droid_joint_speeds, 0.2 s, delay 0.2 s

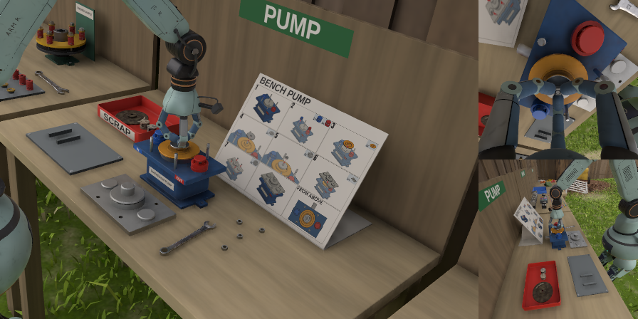R joints 10 20 108 2 44 169, 449 -83 129, 1 0 -100, -100 1 -1, 9, tips 0 -13 133, 11 6 132, -10 5 132. Torso joints 287. Base. Camera -324 -1022 758, 64 60 -48, 73 -68 12

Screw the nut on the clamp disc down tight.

[0.01, 0.00, 0.00, 0.02, 0.00, -1.57, 0.92, 0.000, -0.019, 0.005, 0.026, 0.010, 0.008, -0.021, 0.014, 0.008, 0.000, 0.000, 0.000, 0.00]
